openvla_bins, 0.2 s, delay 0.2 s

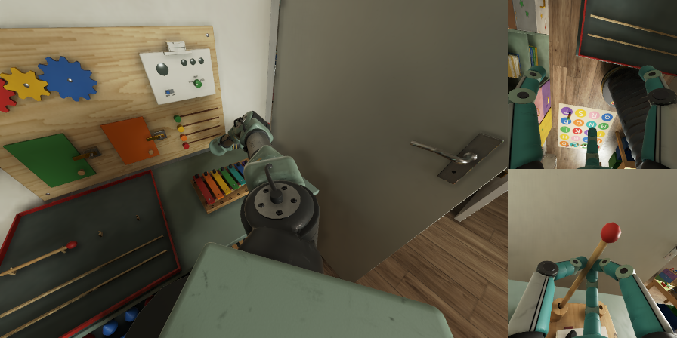R 67 -158 830, 95 -22 22, 31 63 -72, 3, tips 0 -17 145, 5 3 145, -5 3 145. L -565 257 159, 0 75 66, 27 -64 72, 142, tips 0 82 147, 71 -41 147, -71 -41 147. Base. Head -75 41. Camera 591, 0 -75 -66

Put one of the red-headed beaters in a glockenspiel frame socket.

128 132 131 128 128 128 0 128 118 134 142 136 140 114 136 140 128 128 128 128 128 128 255 128 128 128 128 128 128 128 128 128 128 128 128 128 128
